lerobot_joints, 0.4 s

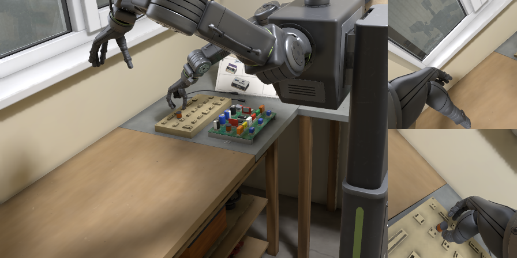R joints 78 37 -106 78 50 -40 61, 631 -186 82, 0 0 -100, 99 10 0, 30, tips 13 18 104, 20 60 105, 5 61 105, -8 34 55, -17 33 50. L joints -21 127 33 115 95 -55 51, 503 267 416, 0 0 -100, -100 0 0, 81, tips 13 10 103, 18 -89 104, 3 -90 105, -11 -90 102, -24 -88 86. Torso joints 789. Base. Camera -308 1170 796, 49 -75 -44, -86 -51 -9
{"right_j1.pos": 78.0, "right_j2.pos": 36.8, "right_j3.pos": -106.4, "right_j4.pos": 78.4, "right_j5.pos": 49.6, "right_j6.pos": -40.0, "right_j7.pos": 60.7, "right_grip.pos": 37, "right_thumb_x.pos": 13.1, "right_thumb_y.pos": 18.1, "right_thumb_z.pos": 104.3, "right_index_x.pos": 20.1, "right_index_y.pos": 60.3, "right_index_z.pos": 105.3, "right_middle_x.pos": 5.1, "right_middle_y.pos": 60.6, "right_middle_z.pos": 105.0, "right_ring_x.pos": -8.0, "right_ring_y.pos": 34.2, "right_ring_z.pos": 55.3, "right_little_x.pos": -17.4, "right_little_y.pos": 33.1, "right_little_z.pos": 50.0, "left_j1.pos": -21.4, "left_j2.pos": 126.5, "left_j3.pos": 32.9, "left_j4.pos": 115.4, "left_j5.pos": 95.0, "left_j6.pos": -54.9, "left_j7.pos": 51.2, "left_grip.pos": 100, "left_thumb_x.pos": 12.6, "left_thumb_y.pos": 10.3, "left_thumb_z.pos": 103.3, "left_index_x.pos": 17.7, "left_index_y.pos": -89.0, "left_index_z.pos": 104.3, "left_middle_x.pos": 3.4, "left_middle_y.pos": -89.5, "left_middle_z.pos": 105.2, "left_ring_x.pos": -10.6, "left_ring_y.pos": -90.1, "left_ring_z.pos": 102.1, "left_little_x.pos": -23.7, "left_little_y.pos": -87.9, "left_little_z.pos": 85.7, "t1.pos": 788.5, "forward.pos": 0.0, "left.pos": 0.0, "turn_left.pos": 0.0}

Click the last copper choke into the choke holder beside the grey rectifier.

{"right_j1.pos": 75.2, "right_j2.pos": 35.4, "right_j3.pos": -106.3, "right_j4.pos": 75.3, "right_j5.pos": 47.6, "right_j6.pos": -37.8, "right_j7.pos": 61.3, "right_grip.pos": 37, "right_thumb_x.pos": 13.2, "right_thumb_y.pos": 18.8, "right_thumb_z.pos": 104.3, "right_index_x.pos": 19.4, "right_index_y.pos": 60.5, "right_index_z.pos": 105.3, "right_middle_x.pos": 5.1, "right_middle_y.pos": 60.8, "right_middle_z.pos": 105.0, "right_ring_x.pos": -8.0, "right_ring_y.pos": 34.3, "right_ring_z.pos": 54.7, "right_little_x.pos": -17.7, "right_little_y.pos": 33.1, "right_little_z.pos": 49.5, "left_j1.pos": -21.5, "left_j2.pos": 126.5, "left_j3.pos": 32.9, "left_j4.pos": 115.4, "left_j5.pos": 95.0, "left_j6.pos": -54.9, "left_j7.pos": 51.2, "left_grip.pos": 100, "left_thumb_x.pos": 12.6, "left_thumb_y.pos": 10.3, "left_thumb_z.pos": 103.3, "left_index_x.pos": 17.8, "left_index_y.pos": -89.0, "left_index_z.pos": 104.3, "left_middle_x.pos": 3.4, "left_middle_y.pos": -89.5, "left_middle_z.pos": 105.2, "left_ring_x.pos": -10.6, "left_ring_y.pos": -90.1, "left_ring_z.pos": 102.1, "left_little_x.pos": -23.7, "left_little_y.pos": -87.9, "left_little_z.pos": 85.7, "t1.pos": 788.5, "forward.pos": 0.0, "left.pos": 0.1, "turn_left.pos": 0.0}
